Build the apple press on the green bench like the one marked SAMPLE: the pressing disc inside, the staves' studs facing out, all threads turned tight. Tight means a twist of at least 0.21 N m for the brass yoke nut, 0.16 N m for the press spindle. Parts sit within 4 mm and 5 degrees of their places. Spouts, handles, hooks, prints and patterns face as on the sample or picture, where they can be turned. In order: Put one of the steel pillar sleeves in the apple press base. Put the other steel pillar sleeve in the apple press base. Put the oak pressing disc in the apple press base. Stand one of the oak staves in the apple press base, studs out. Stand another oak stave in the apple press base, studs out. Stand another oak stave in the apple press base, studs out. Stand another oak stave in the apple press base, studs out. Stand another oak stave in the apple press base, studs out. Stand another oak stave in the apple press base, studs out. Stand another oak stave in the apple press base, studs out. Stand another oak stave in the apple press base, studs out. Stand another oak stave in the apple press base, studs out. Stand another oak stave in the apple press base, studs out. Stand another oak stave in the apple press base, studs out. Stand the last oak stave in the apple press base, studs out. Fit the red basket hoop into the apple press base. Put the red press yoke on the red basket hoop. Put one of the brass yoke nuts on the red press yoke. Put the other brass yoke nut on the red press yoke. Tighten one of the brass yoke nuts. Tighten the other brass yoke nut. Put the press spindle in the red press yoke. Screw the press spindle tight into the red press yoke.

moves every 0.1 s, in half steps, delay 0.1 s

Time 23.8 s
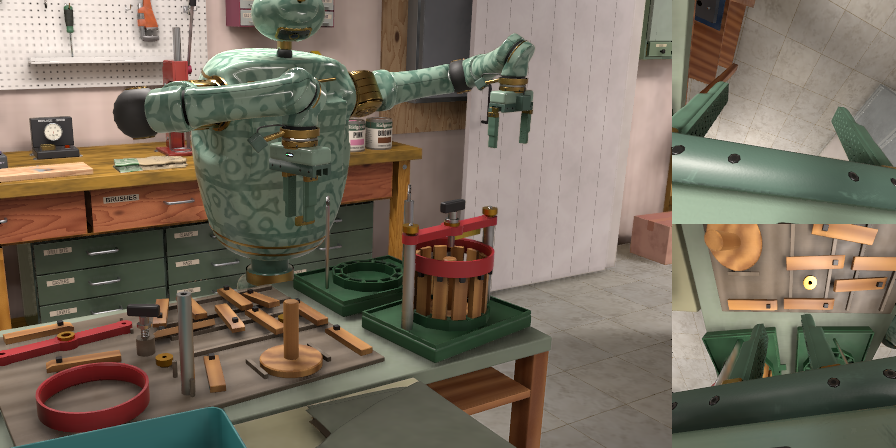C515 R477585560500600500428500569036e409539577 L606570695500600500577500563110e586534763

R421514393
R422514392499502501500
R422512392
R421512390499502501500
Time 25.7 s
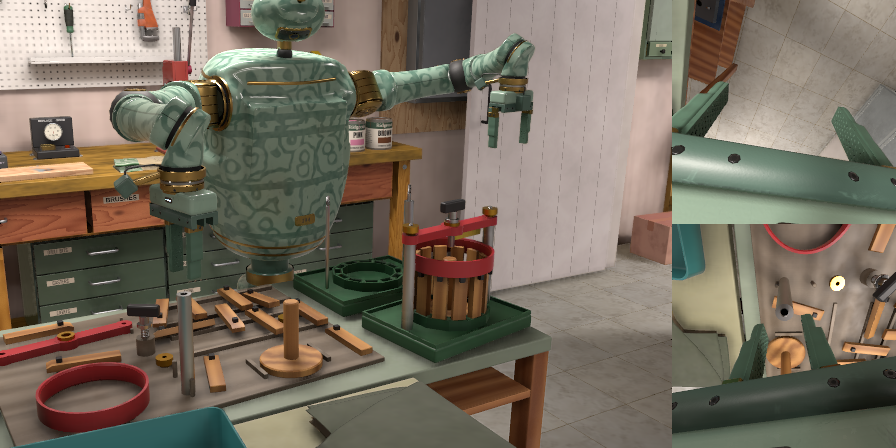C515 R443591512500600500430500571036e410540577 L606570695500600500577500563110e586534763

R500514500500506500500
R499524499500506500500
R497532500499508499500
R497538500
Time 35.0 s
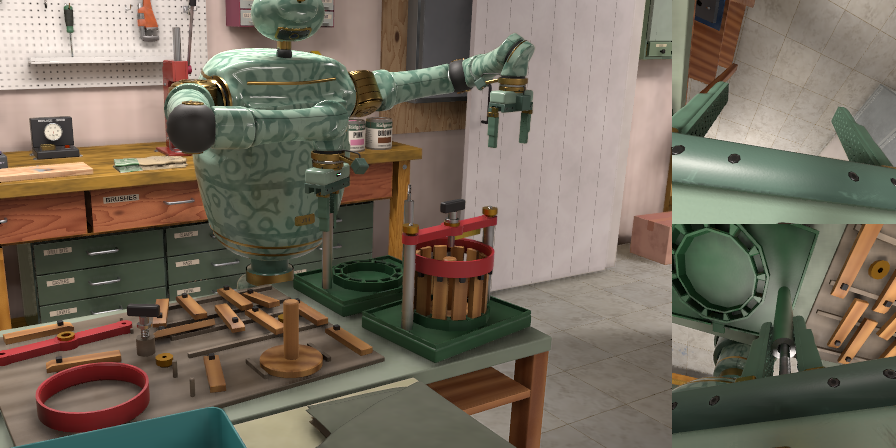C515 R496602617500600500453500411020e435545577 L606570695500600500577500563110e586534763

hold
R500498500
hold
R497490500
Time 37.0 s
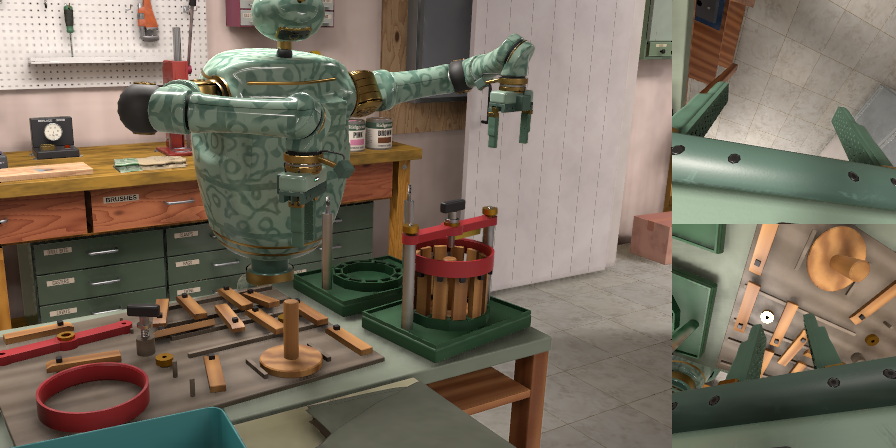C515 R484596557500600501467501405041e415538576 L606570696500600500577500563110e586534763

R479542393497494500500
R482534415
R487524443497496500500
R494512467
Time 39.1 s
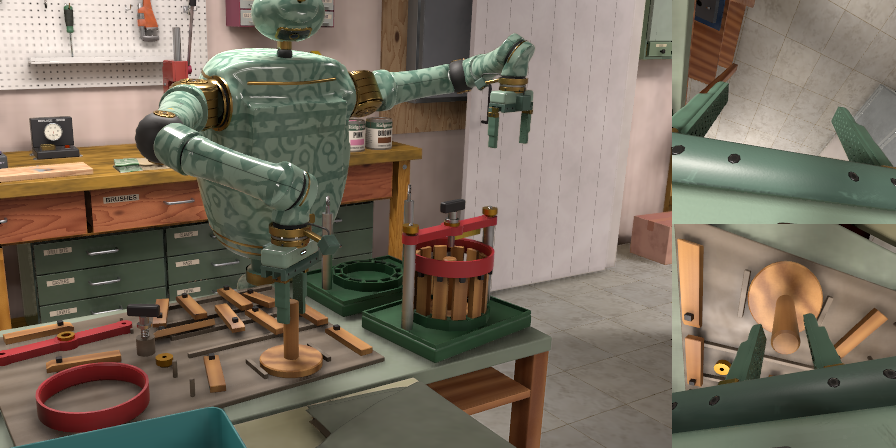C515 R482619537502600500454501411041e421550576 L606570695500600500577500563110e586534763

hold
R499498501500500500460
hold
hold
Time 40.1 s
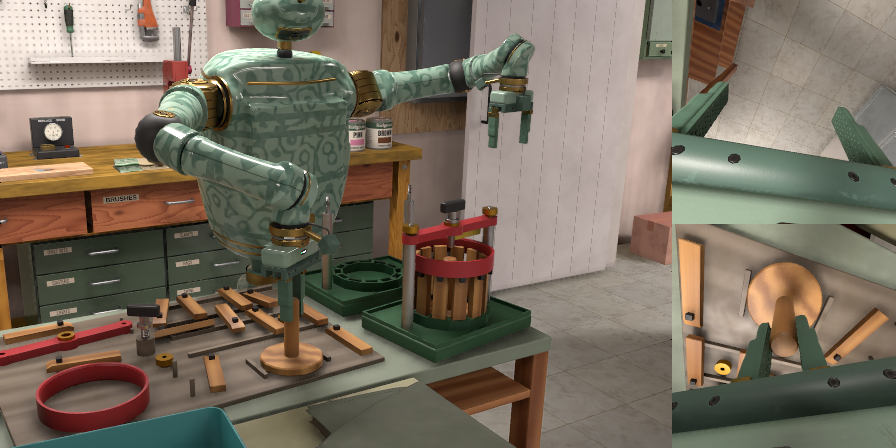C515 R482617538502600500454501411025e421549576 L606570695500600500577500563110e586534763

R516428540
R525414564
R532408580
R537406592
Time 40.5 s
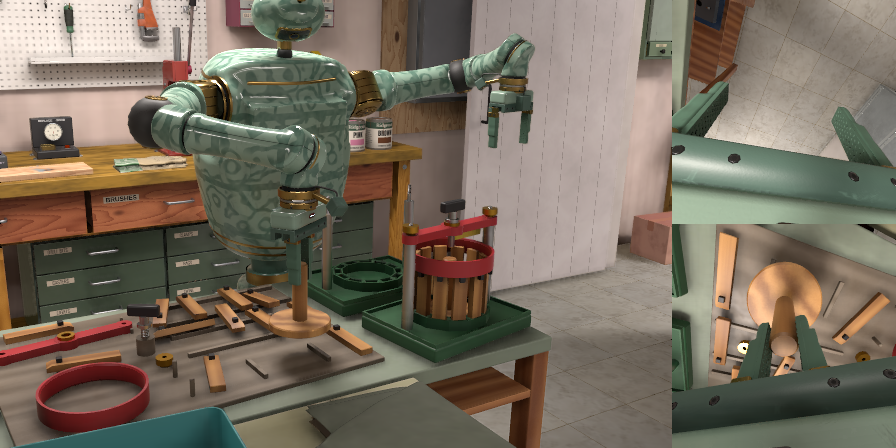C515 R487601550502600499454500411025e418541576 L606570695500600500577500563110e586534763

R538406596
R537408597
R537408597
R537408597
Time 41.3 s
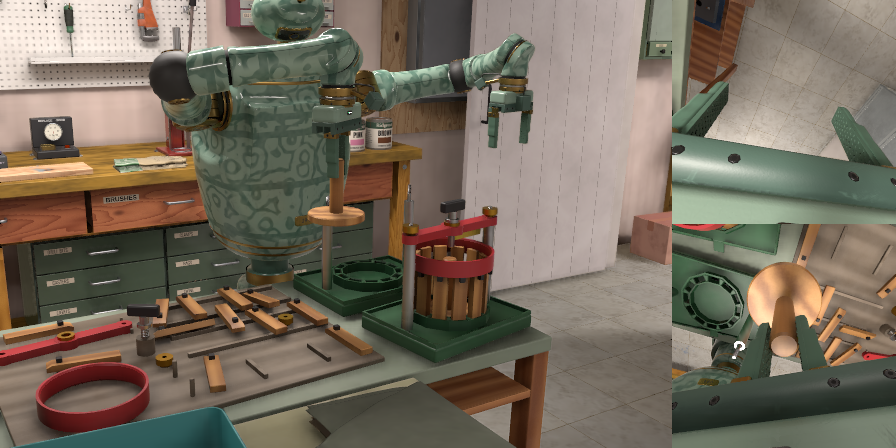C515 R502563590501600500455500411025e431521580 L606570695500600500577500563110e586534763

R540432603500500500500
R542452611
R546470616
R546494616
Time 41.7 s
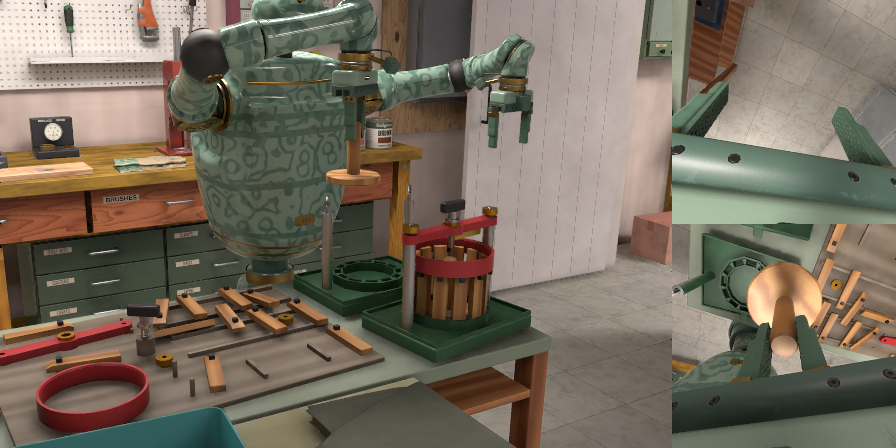C515 R511552612500600499455499411025e445513586 L606570695500600500577500563110e586534763

R541516607
R532548586
R522574561
R513604534
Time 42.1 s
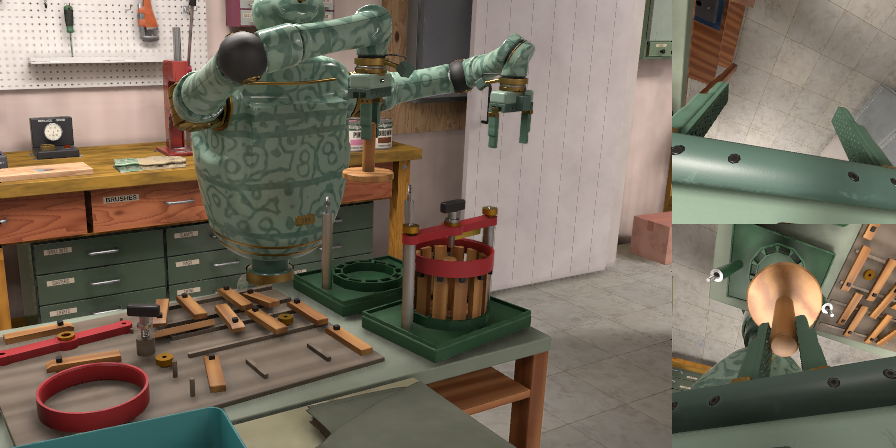C515 R518561630500600499455499411025e459518590 L606570696500600500577500563110e586534763

R504624516
R497632503500498500500
R497632500
R497620500
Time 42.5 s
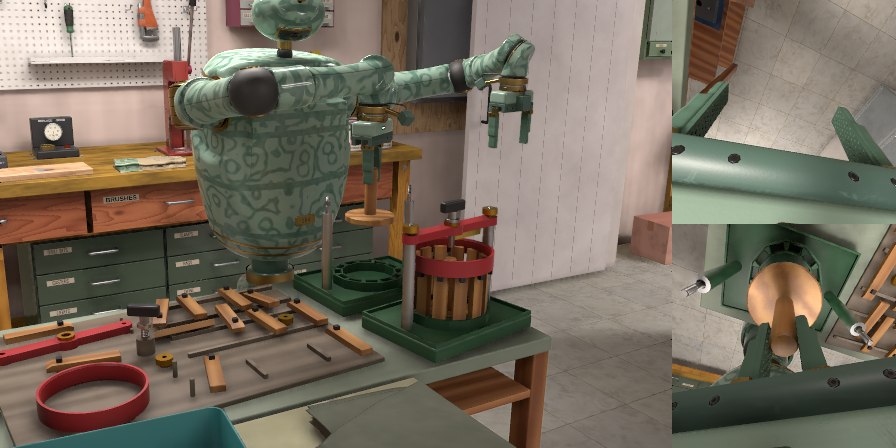C515 R519588632500600499455499411025e462535588 L606570695500600500577500563110e586534763

R497600500e502572496
R497572500e499554499
R497546500
R500520500
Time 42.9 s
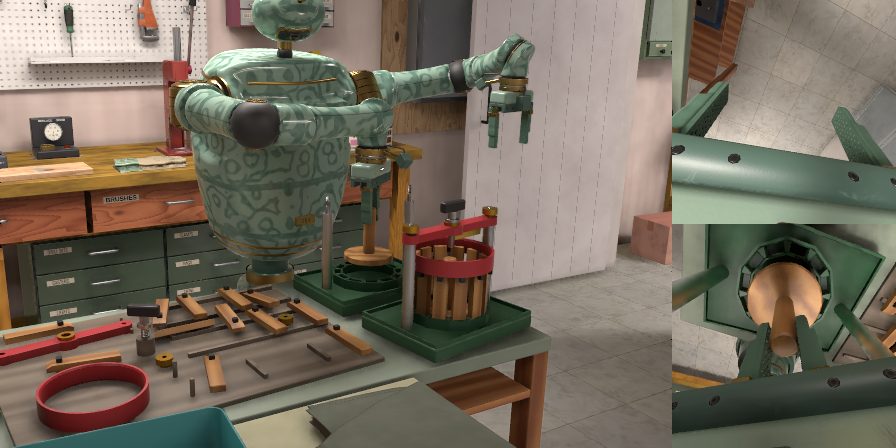C515 R518605632500600500455500411025e462546587 L606570695500600500577500563110e586533763

hold
hold
R499498501
hold
R497500500
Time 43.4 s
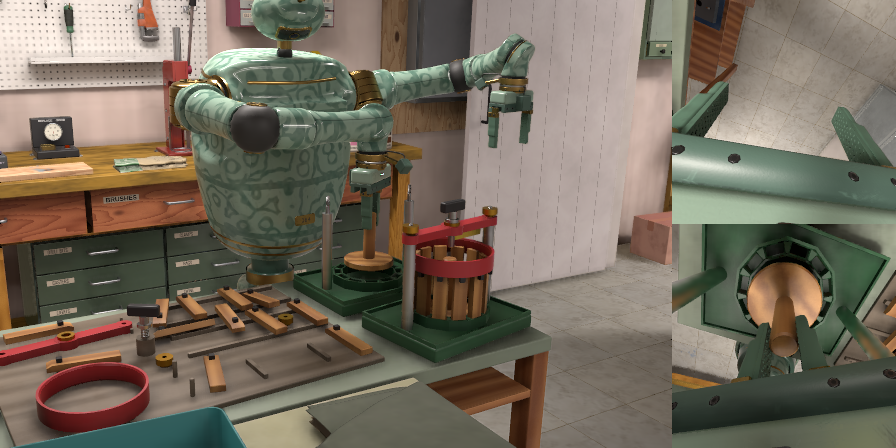C515 R519605632500600499455500411025e462547587 L606570696500600500577500563110e586534763

R499504499
R499510499503500500500
R499516499
R499522499
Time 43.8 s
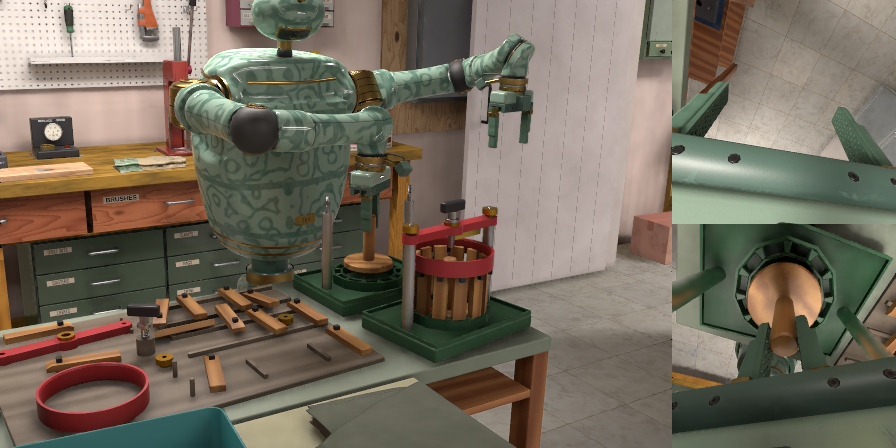C515 R518608632500600501455501411025e461548587 L606570695500600500577500563110e586534763

R499524499
R499524501
R500520500
R500514500
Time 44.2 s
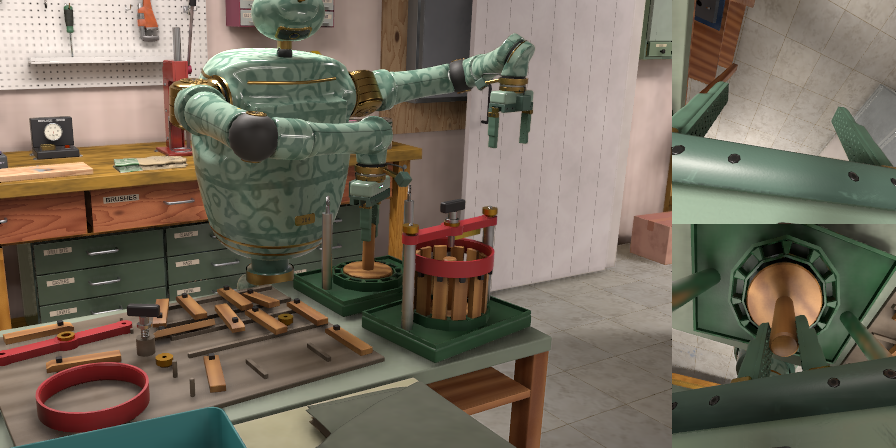C515 R519613632500600501455501411025e461551587 L606570695500600500577500563110e586534763

R499508501
R499504501
hold
hold
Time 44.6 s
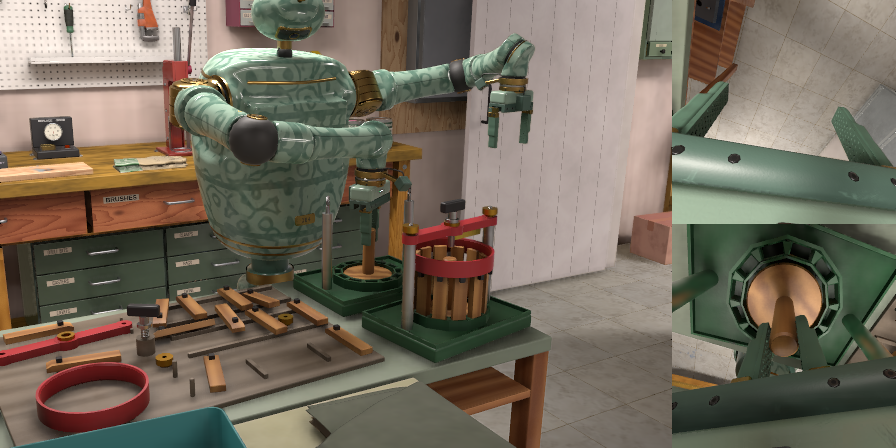C515 R518614632500600501455501411025e461552587 L606570696500600500577500563110e586534763

R500500500500500500516
hold
hold
hold
R497496500 L497498500500500500460
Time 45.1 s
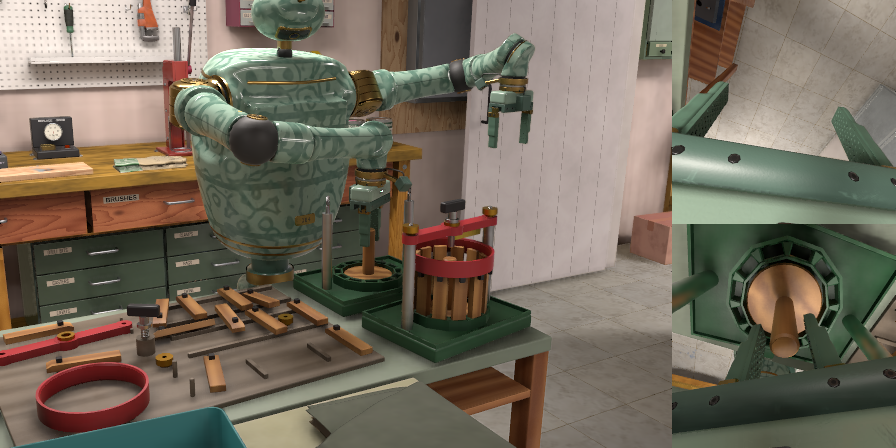C515 R519614632500600501455501411041e461552587 L606570696500600500577500563110e586534763

R497484500 L493500496500504500460
R500466500 L485500490500508500460
R500438500500498500500 L472500479500516500466
R500408500500494500500 L460500469500524500500
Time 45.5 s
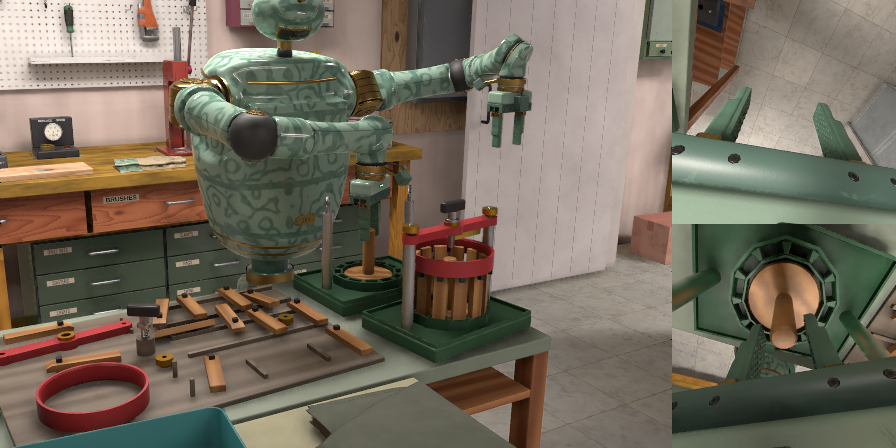C515 R519607632500600501456501410041e461548587 L603570693500600500581500559041e587533762

R500382500500490500500 L447500462500530500500
R499370499500486500500 L442500456500534500500
R494372497500482500500 L439500453500536500500
R483382494500480500500 L439500453499536501500
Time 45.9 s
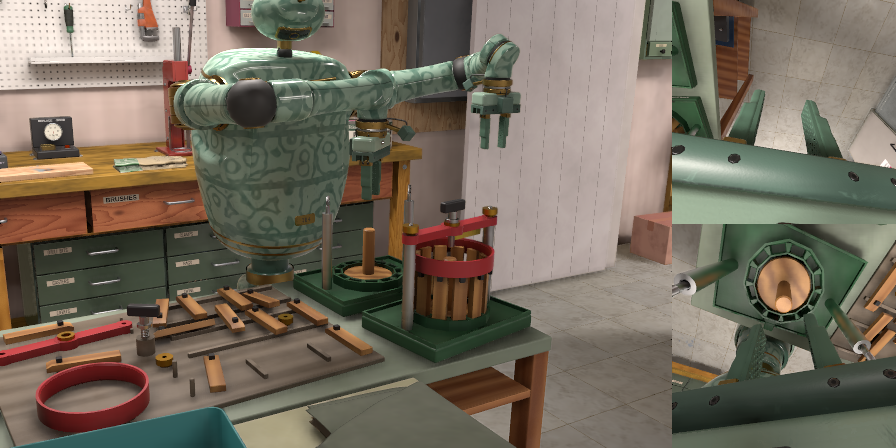C515 R518582631501600500465501406041e460531587 L592571684501600500592499538040e589530755

R459404483500480500500 L436500453499536501500
R431434471501480501500 L438502454499536501500
R403462459501480501500 L438500452500536500500
R384484450499480501500 L438500452500536500500
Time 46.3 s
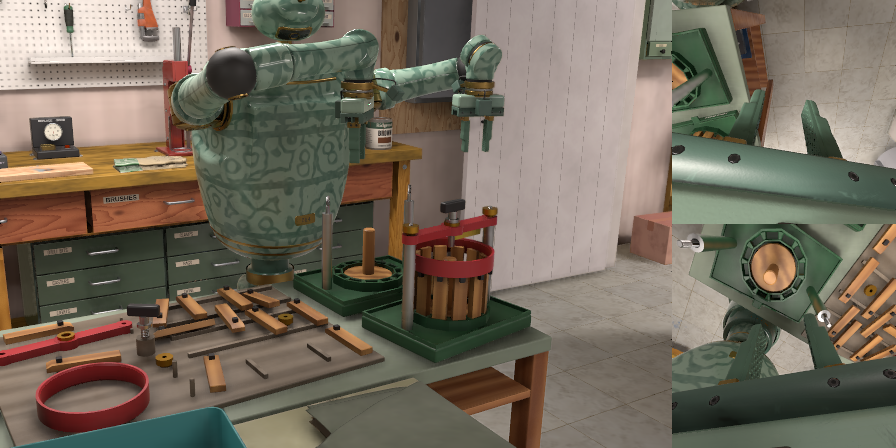C515 R505567626501600501479501402041e446521583 L579571674500600500599500513040e591527745

R374498449499478501500e366508467 L439500453500536500500
R370500447500478503500e356516476 L439500453499536501500
R368502446501480501500 L439502453499536501500
R368500446500480503500 L439502453499536501500
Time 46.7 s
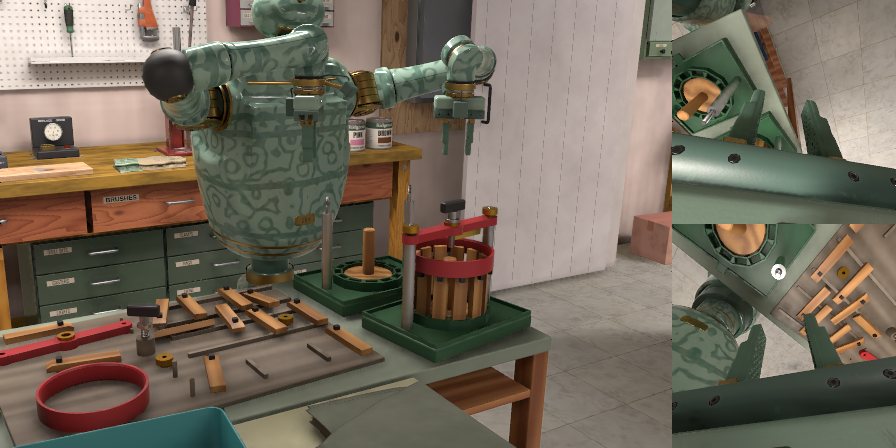C515 R479566615501600501494501400041e417524579 L567572664500600500599500486040e591525732

R370500447500480503500 L438500454500536500500
R370500447500480503500 L439500453500536500500
R370502447500480503500 L440500455500536500500
R367502444500480503500 L439502453499536501500
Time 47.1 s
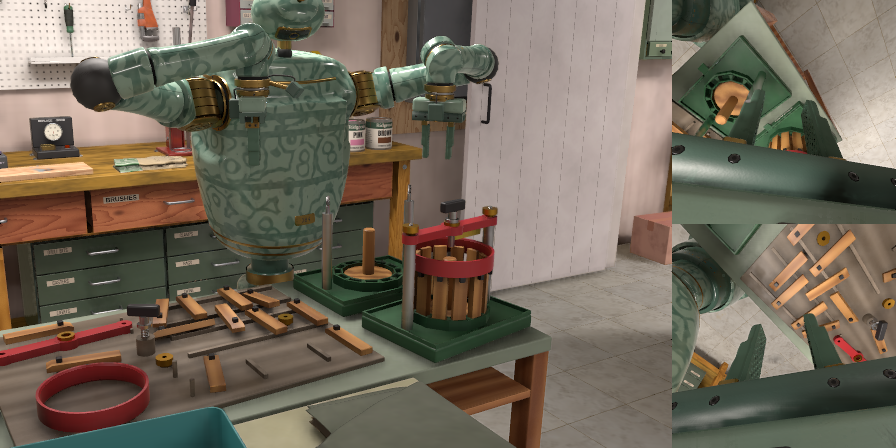C515 R449566602501600501511501401041e384530587 L552572653501600500591500458040e590523717

R368502446499480501500 L439502453499536501500
R368502446499478501500 L439502453499536501500
R368502446500478503500 L442500456500534500500
R370502447500480503500 L449500460500532500500
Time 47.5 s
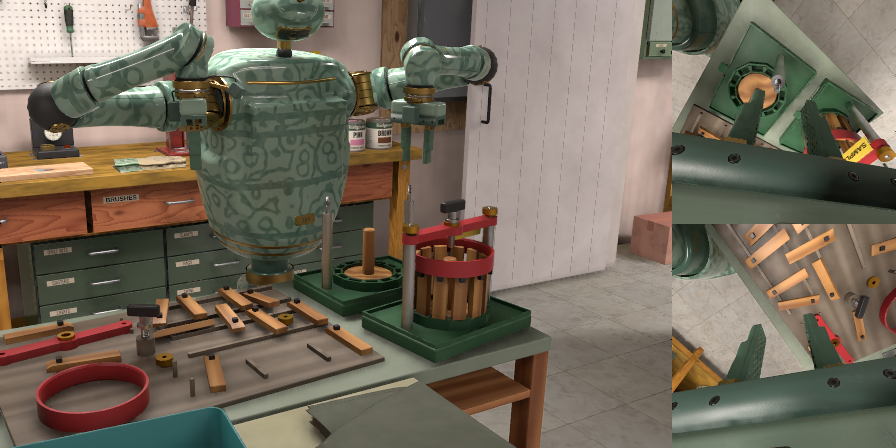C515 R423566591502600501526500403041e361543604 L540572643500600501577500436040e585523702

R370502447500480503500 L460500469499524501500
R370502447498480504500 L472500479499516501500
R368500448498480504500e454448596 L486500491
R367500447498480504500e464424592 L494500497499504499500
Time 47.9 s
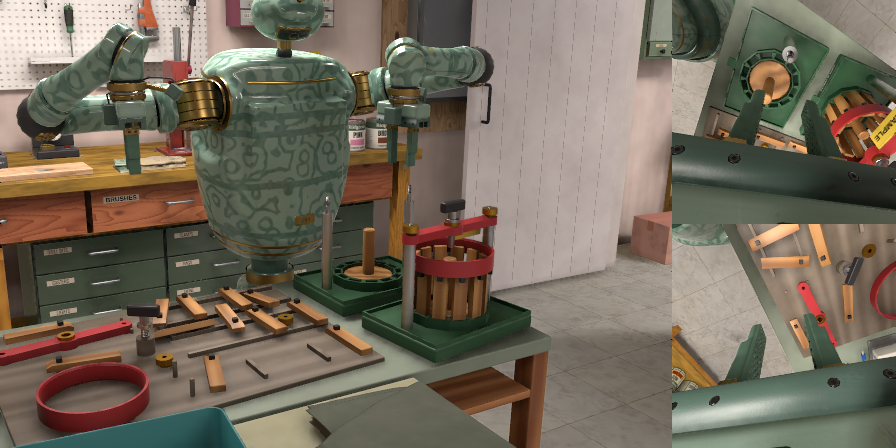C515 R400567581502600501538501408041e350544623 L535573640500600500570500429040e582524694

R367498444498480504500e478426573
R368504446498480504500e490454545
R387522453498484504500e495480524
R405542461498486504500e497500511
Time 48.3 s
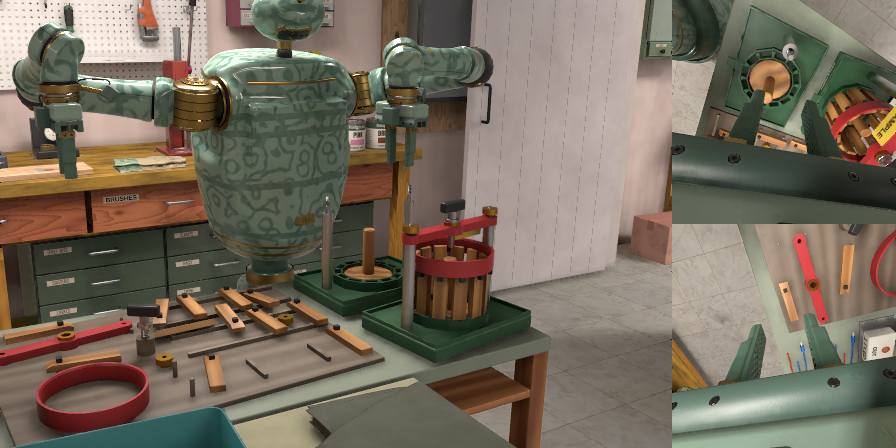C515 R375568571501600501551501414041e347533634 L535572639501600500570499428040e582524694

R434574474497490503500e495522510
R459602486499494501500e494538508
R482622495e494546508
R492632500e495548510
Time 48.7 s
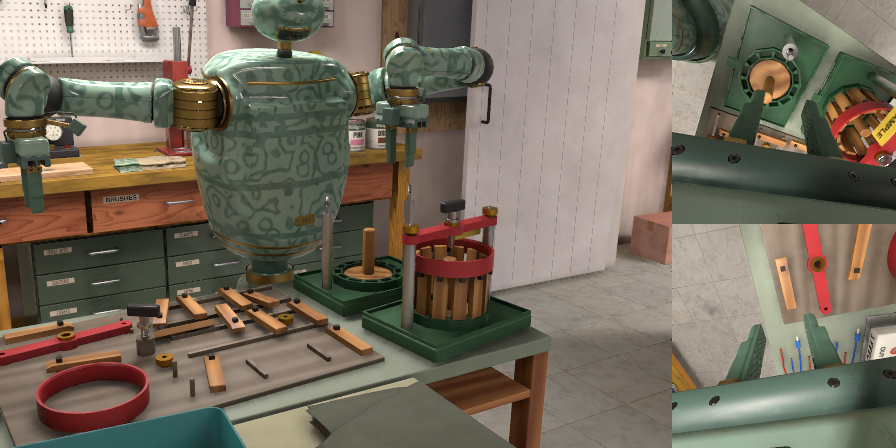C515 R365587567501600501555500416041e346540636 L535572639500600500570499428040e582524694

R497638503e498546504
R500636503e501544499
R500624503e503538494
R499604501e505532490
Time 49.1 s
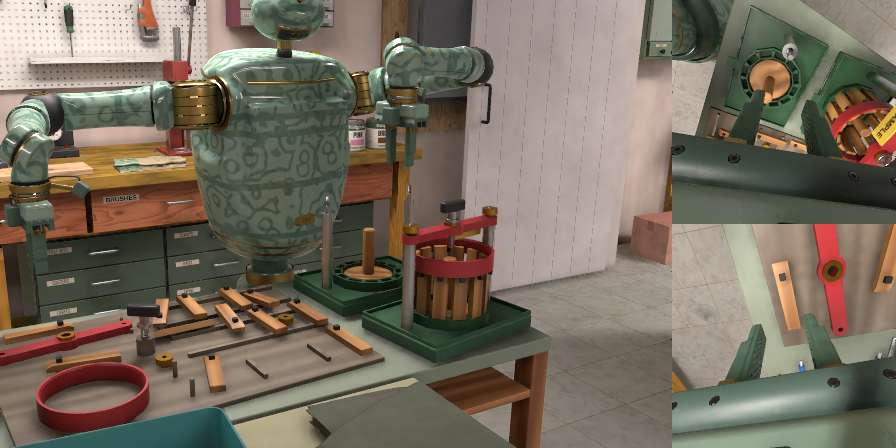C515 R365615567500600501555501416041e346549635 L535573639500600500570500428040e582524694

R499574501e503522494
R499548501e503516494
R499522501e502508496
Re500504500
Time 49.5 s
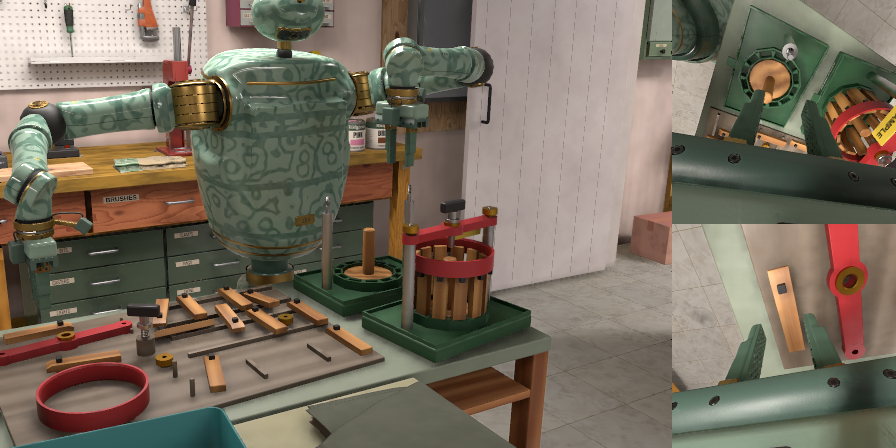C515 R365627567500600501555500416041e347552634 L535573639501600500570500428040e582524694

hold
hold
R497504500
R493512496
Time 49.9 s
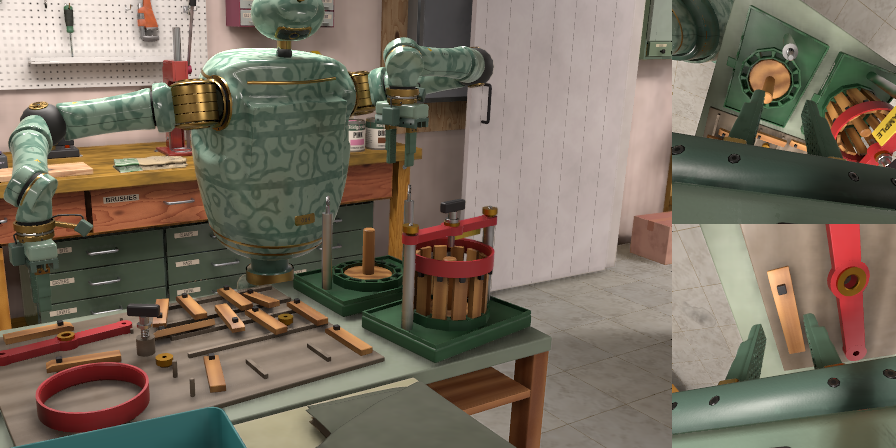C515 R365627567500600500555500416041e347553634 L535573639500600500570500428040e582524694

R490524493501500499500
R489532491
R492538491
R493540493
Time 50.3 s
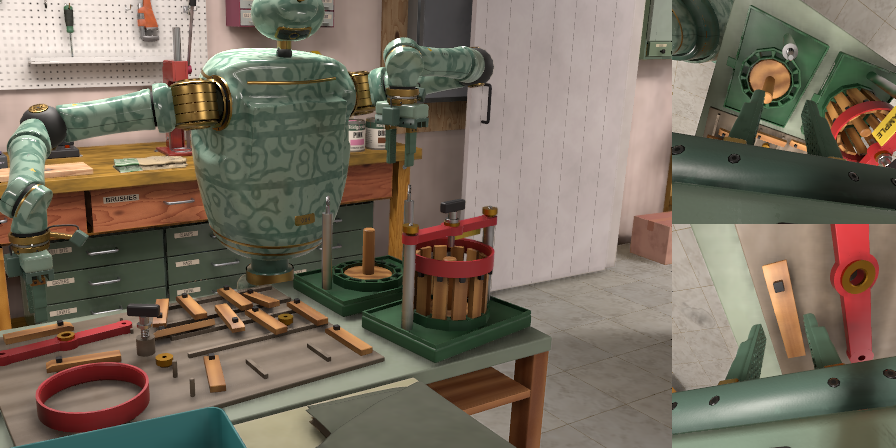C515 R363633565501600501554501416041e348554631 L535573639501600500570500428040e582524694

R494534497500500497500e506518489
R497526500
R499516501500500500500
R501508501
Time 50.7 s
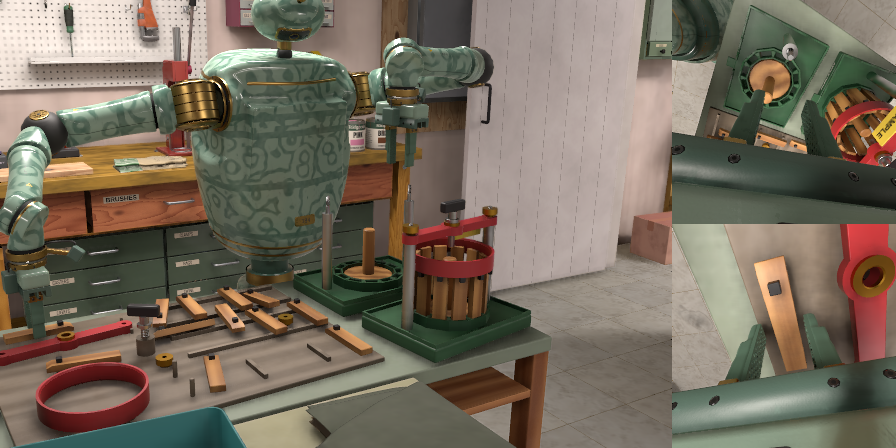C515 R362640564502600502555500416041e349556629 L535572639501600500570499428040e582524694

hold
hold
hold
R500498500500500500460
hold
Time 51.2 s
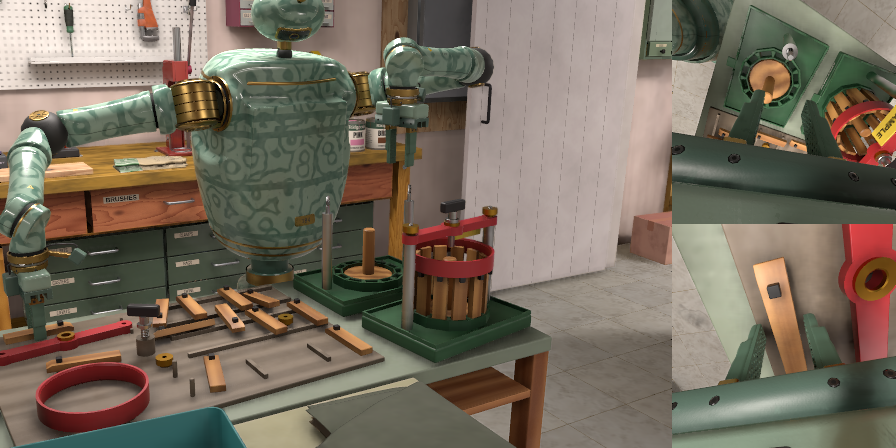C515 R363640564501600502555501416027e349556629 L535573639501600500570500428040e582524694

hold
hold
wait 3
L500498500500500500505
R506488500 L493498496498500504500
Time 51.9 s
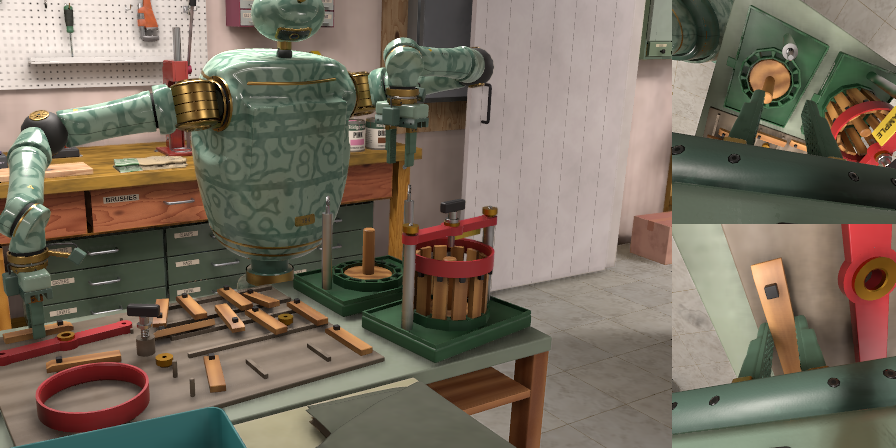C515 R363640564501600502555501416024e349556629 L535572639500600500570500428045e582524694

R514476498501498499500 L485500487496500507500
R535458497504498496500 L472500474490500510500
R558448500506498492500 L461500462485500514500
R585442505509496489500e505490485 L449500452483500519500
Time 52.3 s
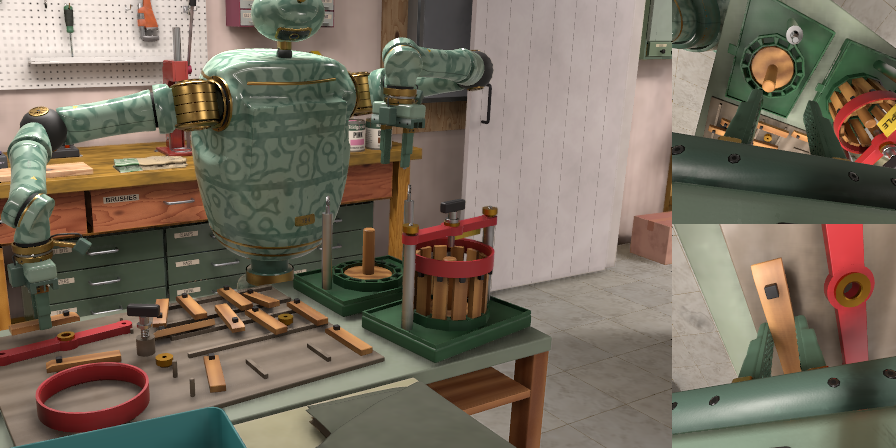C515 R369632564504600504556501417024e349553628 L529572634494600494570500428045e581527691

R604438511513496485500e509496475 L441498446480500522500
R617440516515494483500e512492466 L436496442477500522500
R623442519516494482500e517490459 L438498440475500523500
R624444520517494481500e521494455 L438496440477498525500
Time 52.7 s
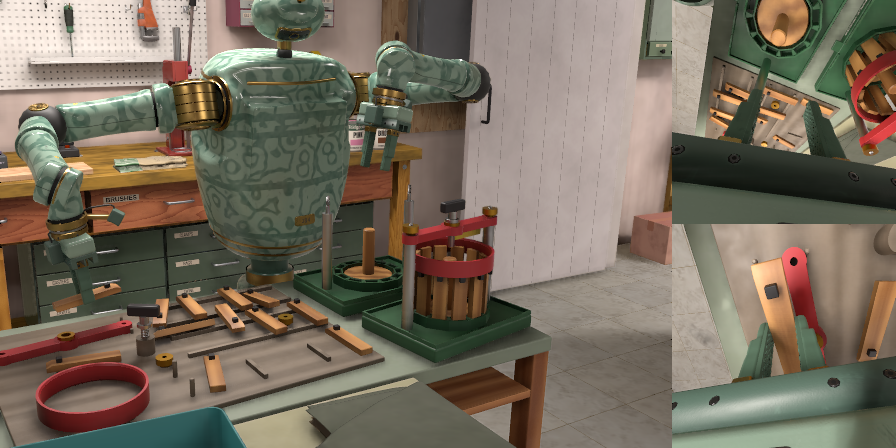C515 R392620567514598514559503419024e351552622 L517572622478595479570500428045e578535685

R623444519517494481500e522494454 L439496442477498525500
R623444519516494479500e528492448 L438496443477500522500
R623444519516494479500 L438496443477500522500
R625442519516494479500 L438494440477500525500
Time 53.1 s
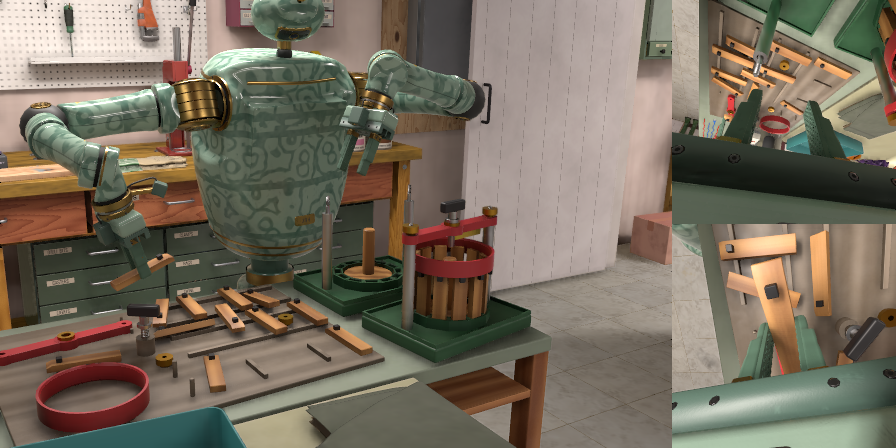C515 R421607572527592527564504423024e356550611 L502571609462585463570500428045e574544678

R623444519515494481500 L441494443477500525500
R624442517515496478500 L439494442475500523500
R624440517515496478500 L439494445475498523500
R624440517515496478500 L439494445477498522500
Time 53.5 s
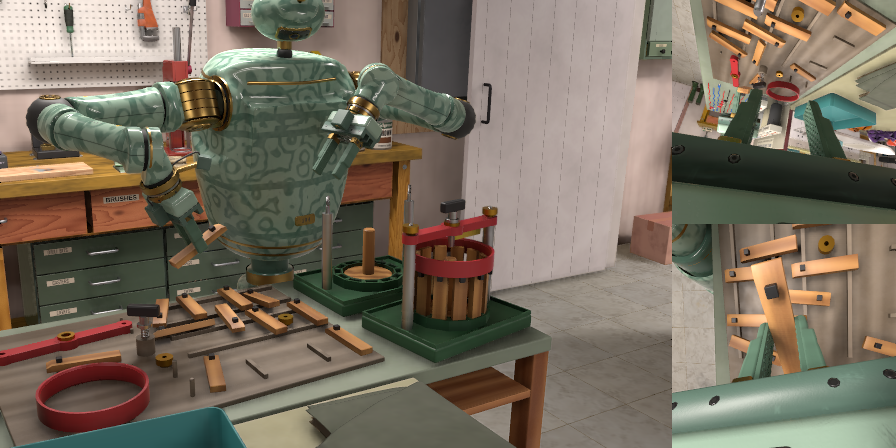C515 R446595575538584538567503426024e366544599 L490570597449571451570501429045e567555673

R618442517513496479500 L446492449480500522500e458554479
R611446516512496481500 L454494458483500519500
R596454514512498483500e552474462 L467496468485500514500
R568468510509498486500e539480474 L481496483
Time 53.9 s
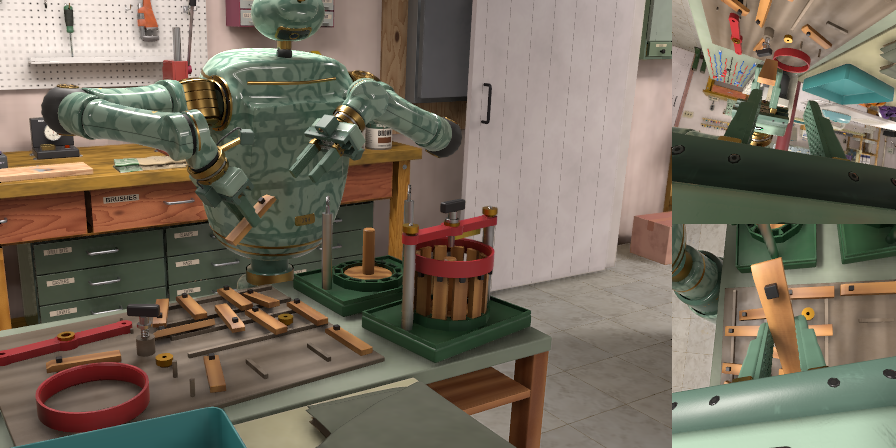C515 R466586579545576546570502429024e378538589 L482570589442559444570501428045e560564670

R544478505505500490500 L490496493496500504500
R521488502 L496498498
hold
hold
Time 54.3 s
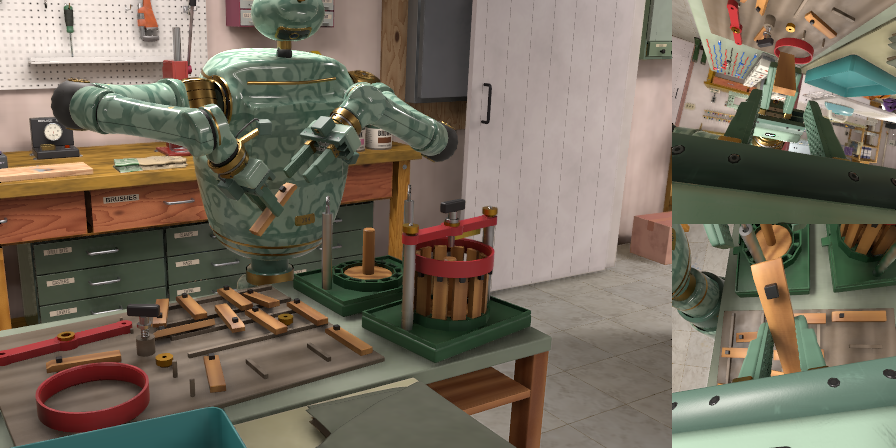C515 R471583579548573548570500429024e381537588 L481569588441557443569501428045e559565669

hold
hold
hold
L500500503
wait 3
L497502500
L494508497497498500500
L489516491496498501500
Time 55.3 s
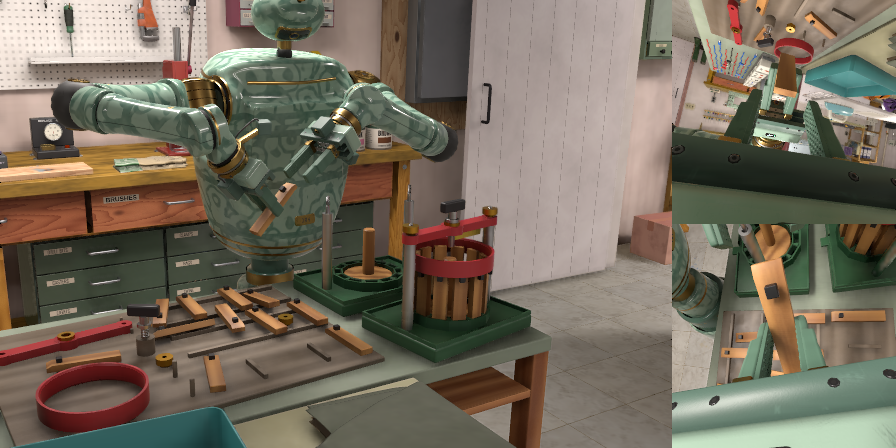C515 R471583579548574548570500429024e381537588 L481570588441557443570501428045e558566669

L485522487
L485522487497500503500
L485520487
L489514491
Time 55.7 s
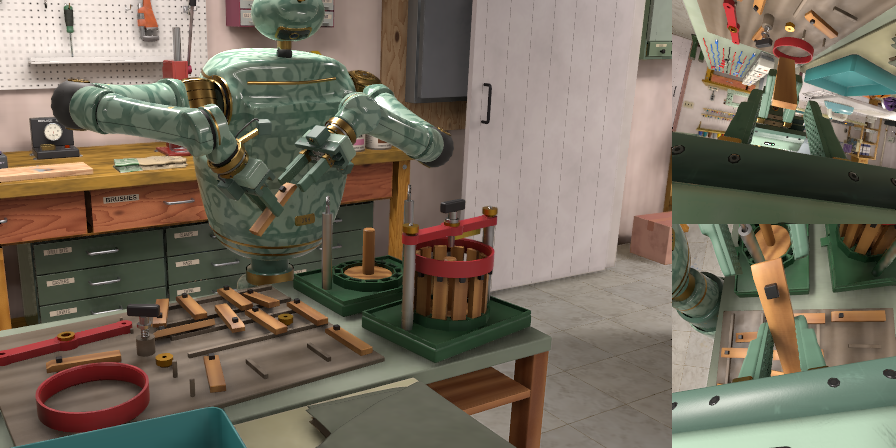C515 R471583579548574548570500429024e381537588 L478574585440555442570500429045e555569669

L492508494499498501460
L496504498500498500460
L500500500500500500472
hold
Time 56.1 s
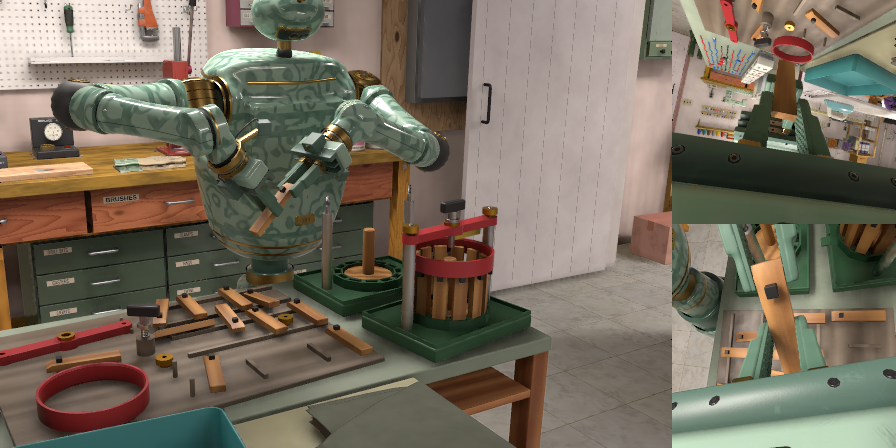C515 R471583579548573548570500429024e381537588 L477576584441555441571500429024e554570668

R501498501500500500518 L499500501
hold
hold
hold
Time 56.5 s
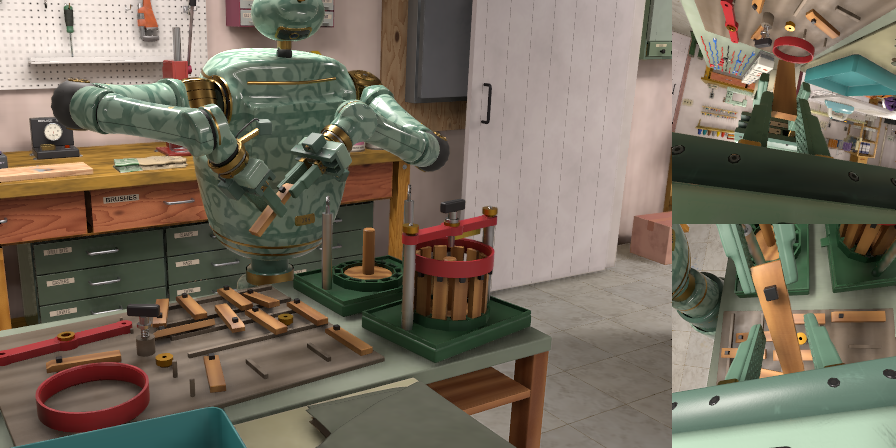C515 R471583579548573548570500429042e381537587 L476576584440555441570500429024e554570668

R497498500 L503498503
R494492497 L514496506502500496500
R492486491499498499500 L531494509504502493500
R495488483492494500500 L559490519509502486500
R501498477484486501497 L587488528513504479500
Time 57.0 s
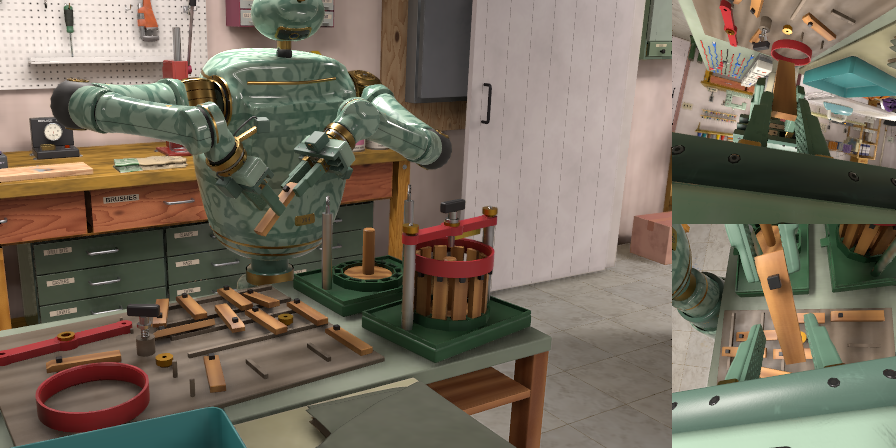C515 R470581577548574547571498430042e381536588 L483575586443560443570499428024e558567670

R518518475475474499500 L609492537519506474500
R533542474465464498500 L621502543523506472500
R547562474458456499500 L626518546525508471500
R556572475455452502500 L623534549525508468500
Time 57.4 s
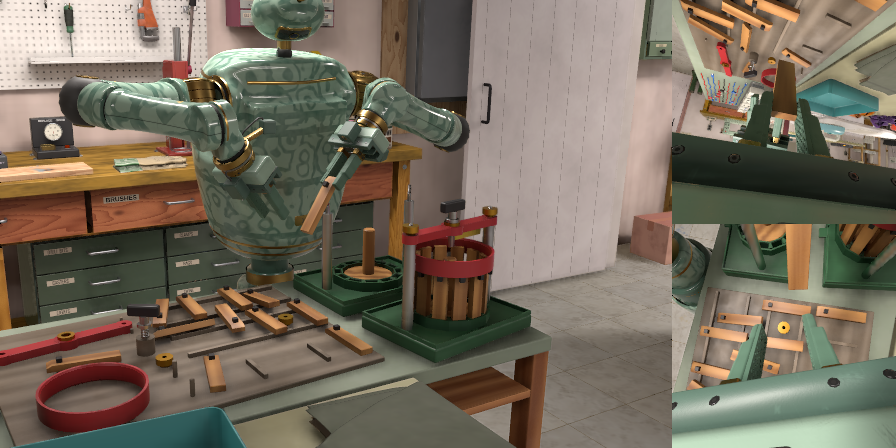C515 R475587572540582541583486447039e391534583 L504575593452575453567496426024e570556676

R560576476456448503500e590492470 L605544552525508468500
R560578476457444505500 L581548559526508470500
R557576476460444507500 L532546563526508472500
R557576476462442509500 L487540568525508471500
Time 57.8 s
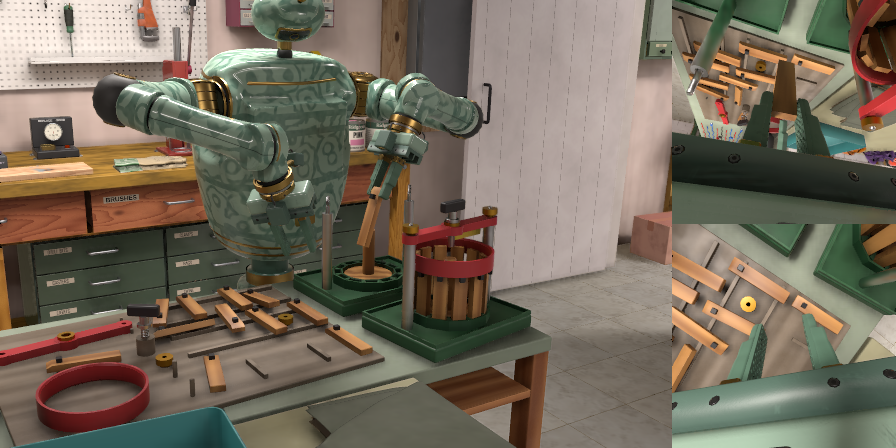C515 R487603567525593526597478488039e411534577 L523584604468590470562496421024e576551681

R557574476464442512500 L443538571525510471500
R557572476466442513500 L422538566523510475500
R553566477470446515500 L429544553519506482500
R547558480476452515500 L447548540513504488500
